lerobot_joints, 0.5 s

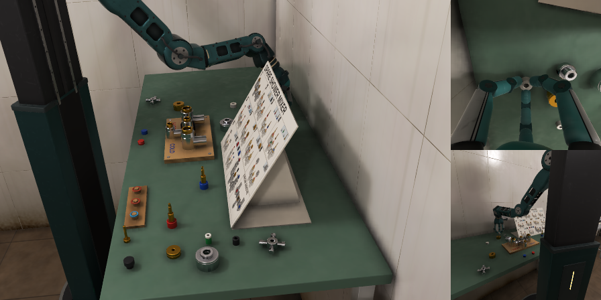R joints -41 30 62 -30 -64 -130, 506 301 887, 0 0 -100, -100 5 0, 17, tips 0 -16 152, 14 8 152, -16 9 152. Torso joints 786. Base. Camera 727 -1060 1544, -25 83 -50, 97 26 -5
{"j1.pos": -40.7, "j2.pos": 30.5, "j3.pos": 61.6, "j4.pos": -29.7, "j5.pos": -63.8, "j6.pos": -129.6, "grip.pos": 12, "thumb_x.pos": 0.0, "thumb_y.pos": -16.4, "thumb_z.pos": 152.0, "index_x.pos": 14.3, "index_y.pos": 8.2, "index_z.pos": 151.8, "middle_x.pos": -15.8, "middle_y.pos": 9.1, "middle_z.pos": 151.8, "t1.pos": 785.6, "forward.pos": 0.0, "left.pos": 0.0, "turn_left.pos": 0.0}

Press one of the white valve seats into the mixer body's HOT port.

{"j1.pos": -47.7, "j2.pos": 12.7, "j3.pos": 97.9, "j4.pos": -31.5, "j5.pos": -85.0, "j6.pos": -130.7, "grip.pos": 2, "thumb_x.pos": 0.0, "thumb_y.pos": -8.8, "thumb_z.pos": 148.7, "index_x.pos": 4.6, "index_y.pos": 3.0, "index_z.pos": 146.9, "middle_x.pos": -5.7, "middle_y.pos": 3.7, "middle_z.pos": 146.6, "t1.pos": 785.7, "forward.pos": -0.2, "left.pos": 0.0, "turn_left.pos": 0.0}
